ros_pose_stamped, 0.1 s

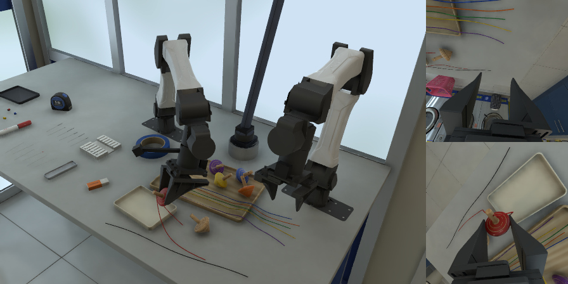R 392 23 77, 35 1 -94, -45 -88 -17, 48. L 279 308 146, 30 0 -95, -6 100 -1, 60. Camera 933 603 750, -66 -52 -54, -63 78 2
right_pose: {position: {x: 0.3921, y: 0.0226, z: 0.0773}, orientation: {x: -0.954, y: 0.242, z: -0.170, w: 0.046}}
right_gripper: {position: 0.0477}
left_pose: {position: {x: 0.2789, y: 0.3076, z: 0.1461}, orientation: {x: -0.029, y: 0.988, z: -0.003, w: 0.152}}
left_gripper: {position: 0.0599}

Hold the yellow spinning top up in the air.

right_pose: {position: {x: 0.3929, y: 0.0076, z: 0.0640}, orientation: {x: -0.954, y: 0.242, z: -0.172, w: 0.045}}
right_gripper: {position: 0.0432}
left_pose: {position: {x: 0.2790, y: 0.3076, z: 0.1462}, orientation: {x: -0.029, y: 0.988, z: -0.003, w: 0.152}}
